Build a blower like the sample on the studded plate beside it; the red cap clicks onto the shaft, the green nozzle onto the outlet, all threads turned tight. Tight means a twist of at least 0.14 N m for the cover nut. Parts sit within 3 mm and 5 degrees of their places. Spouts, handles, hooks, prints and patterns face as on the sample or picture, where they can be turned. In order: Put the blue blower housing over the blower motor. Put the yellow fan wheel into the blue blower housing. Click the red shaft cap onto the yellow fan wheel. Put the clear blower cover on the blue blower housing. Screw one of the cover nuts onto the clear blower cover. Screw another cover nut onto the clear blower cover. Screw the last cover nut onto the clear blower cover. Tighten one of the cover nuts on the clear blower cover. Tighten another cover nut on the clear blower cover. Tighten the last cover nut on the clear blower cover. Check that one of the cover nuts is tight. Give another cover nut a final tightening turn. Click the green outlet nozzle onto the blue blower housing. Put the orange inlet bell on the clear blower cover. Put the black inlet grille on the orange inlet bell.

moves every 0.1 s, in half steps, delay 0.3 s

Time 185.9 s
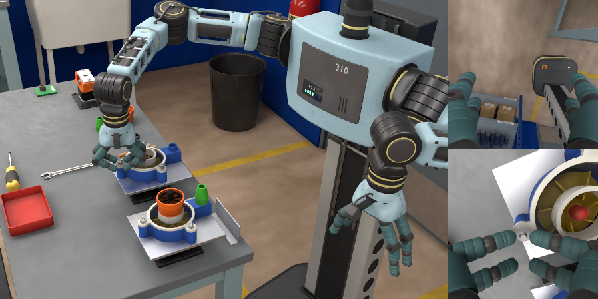C532 R442684515500600501597500525013t519485609i519514609m481514609r481486609e468614585 L570658426500600500436500577112t519566631i519434631m481434631r481566631e645614433

hold
R502500504500486500500
hold
hold
hold
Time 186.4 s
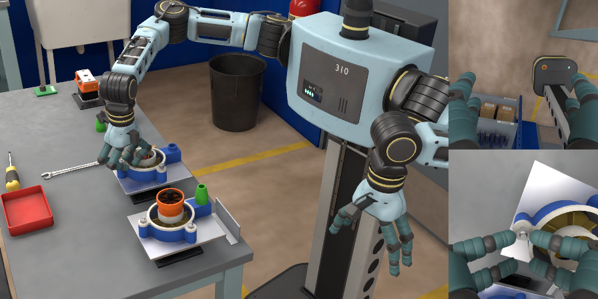C532 R444684516500600500565500576013t519485609i519514609m481514609r481486609e468614588 L570658426500600500436500577112t519566631i519434631m481434631r481566631e645615433

Rt500505500i500495500m500495500r500505500
R503498501500502500500
R501498502500504500500t500505500i500497500r500505500
R500500500500512500500t500499500i500501499m500495500r500505500
R496502497500540500500m500495500r500505500
R493502494500572500500i500501500r500504500
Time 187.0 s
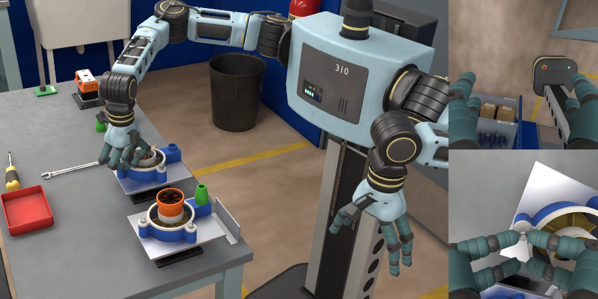C532 R444684516500600500565500576007t519489609i519512610m481510609r481490609e468614588 L570658426500600500436500577112t519566631i519434631m481434631r481566631e645615433

R486500493498604501500t500503498i500496498m500499498r500501498e500496485
R482500495498626501500t500505498i500495498m500498497r500502497
R479500499500638500500
R478502501500644500500
R479502508500646500500i500496498m500497498r500503498e500496491
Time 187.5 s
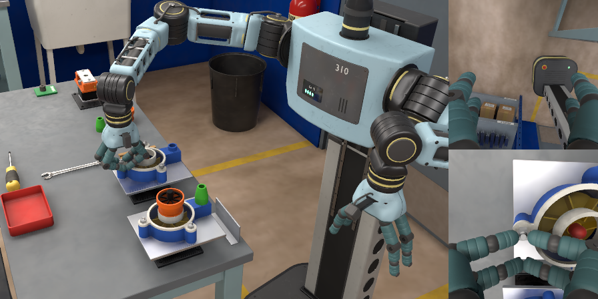C532 R442684515500600500591500541006t519489608i519512608m481507609r481493609e468614586 L570658426500600500436500577112t519566631i519434631m481434631r481566631e645615433

R481502511500646500500t500503499i500495498r500504497e500496496
R483502515500646500500m500496497e501496502
R486502518500646500500t500504498i500494497r500505497e500498504
R490502522501646502500i500493496m500495496r500505496e501496513
R493502523501646502500e501494513
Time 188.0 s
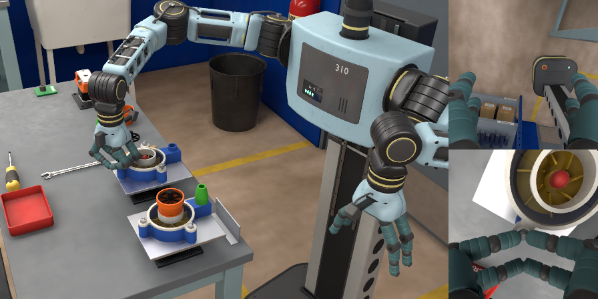C532 R438683516500600500581500442004t519491608i519510608m481506608r481494608e468613584 L570658426500600500436500577112t519566631i519434631m481434631r481566631e645615433

R498502525500646500500e501494517
R503502525500646500500e502492519
R508502523500646500500e502492519
R512502521500646500500e502492519
R517502518500646500500e502494519
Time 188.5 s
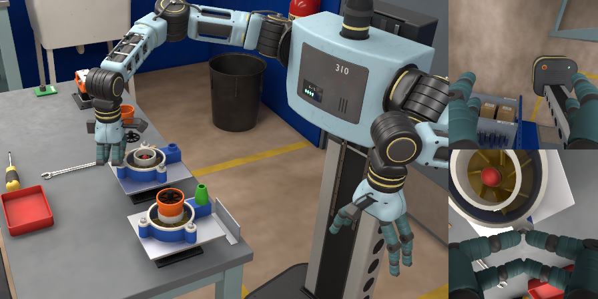C532 R436683520500600500488500401003t519490608i519510608m481506607r481495607e468612587 L570658426500600500436500577112t519566631i519434631m481434631r481566631e645615433

R520502515500644500500e502492514
R520502510500632500500
R519502507502614499500
R512502503502576499500
hold
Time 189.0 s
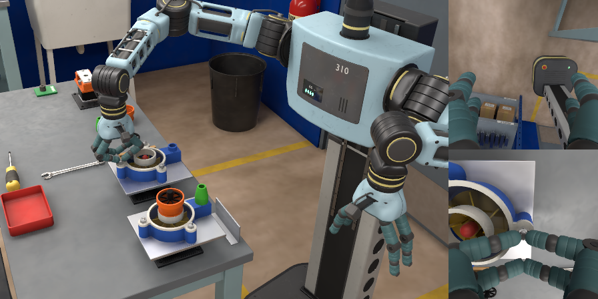C532 R439683524500600499408500462003t519490608i519510608m481506607r481495607e469610592 L570658426500600500436500577112t519566631i519434631m481434631r481566631e645615433

hold
hold
hold
hold
R499502503500490500500t500503498i500496498m500497498r500503498
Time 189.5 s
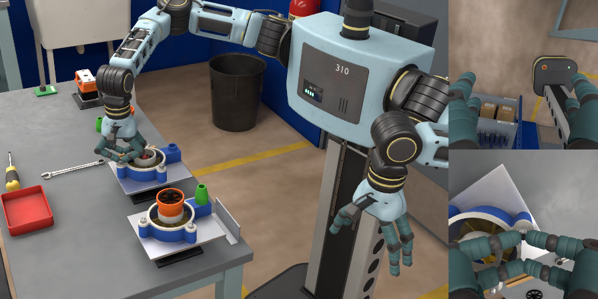C532 R441683524500600500400500503003t519490608i519510608m481506607r481495607e469610593 L570658426500600500436500577112t519566631i519434631m481434631r481566631e645615433

R496502502500478500500t500501500i500500501m500500499r500500499
R492502502500452500500t500498500i500502500m500502500r500498500
R488502499500424500500t500495500i500505500m500504500r500496500
R485502496500394500500e498504486
R483500492500372500500i500502500e498502481
R484500490498362501500e497504479
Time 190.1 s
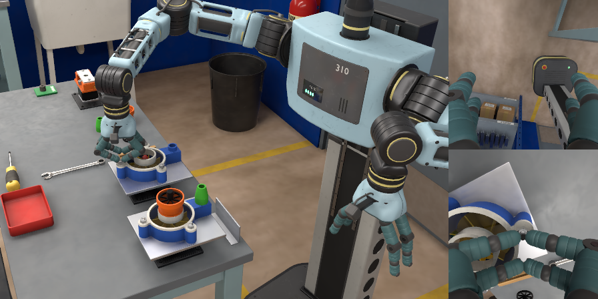C532 R440683524500600500401500487005t519489608i519511608m481508607r481493608e469610593 L570658426500600500436500577112t519566631i519434631m481434631r481566631e645615433

R487498486498358501500m500503500r500497500e496508478
R492498482498356501500t500501500m500503501r500496501e496506473
R495498480500354500500m500503501
R499500478500354500500i500501500m500502501
R503500479500356500500t500500501
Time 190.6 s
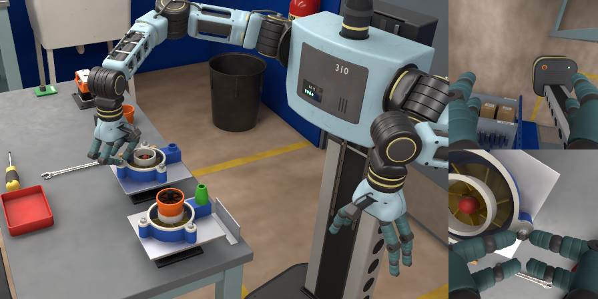C532 R436684522501600500452500412012t519485608i519514608m481511607r481489608e469611590 L570658426500600500436500577112t519566631i519434631m481434631r481566631e645615433

R509500481498356501500m500501501r500499501e499508483
R514498482498356501500e500502485
R517498485498356501500e499502489
R522498490498356501500e499502494
R522500494500356500500e500506500
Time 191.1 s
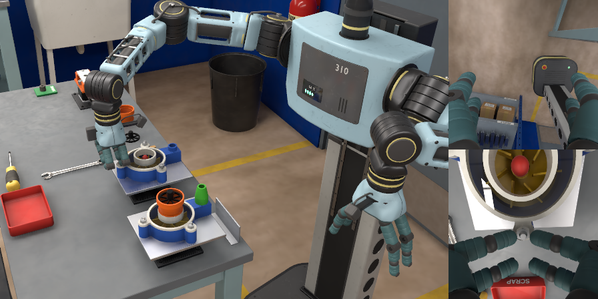C532 R436684517501600500553500415012t519486609i519514609m481514609r481486609e468613585 L569658426500600500436500577112t519566631i519434631m481434631r481566631e645615433

R523500498500354500500e500506504
R523500502500354500500e500506509
R523498507500358500500e500502509
R520500510500370500500e501500511
R517498512500390500500
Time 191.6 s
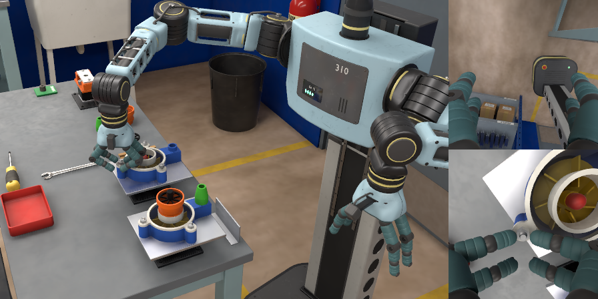C532 R441684515500600500600500504012t519486609i519515609m481514609r481486609e468614585 L570658426500600500436500577112t519566631i519434631m481434631r481566631e645615433

R509498509500426500500
R505498506
hold
hold
hold
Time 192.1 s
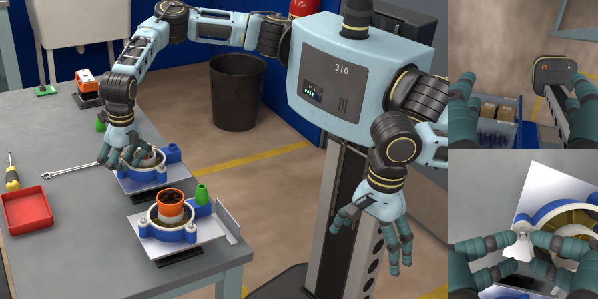C532 R444684516500600501567500575012t519486609i519515609m481514609r481486609e468614588 L570658426500600500436500577112t519566631i519434631m481434631r481566631e645615433

hold
Rt500505500i500496501m500495500r500505500
R501500502
R501500502500504500500t500505500i500495501m500495500r500505500
R500500500500512500500t500499500i500500499m500495500r500505500
R497502499500540500500i500500499m500495500r500505500
R493502494498572501500t500502499i500498499m500499499r500501499
